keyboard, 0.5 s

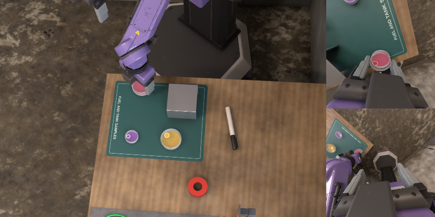R -282 1204 788, 0 100 0, -74 0 67, 94. L -170 1456 678, 0 100 0, -74 0 67, 60. Camera 1487, -7 92 38, 100 7 0

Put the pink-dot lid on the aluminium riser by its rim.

L> d25 r40 s11 x3
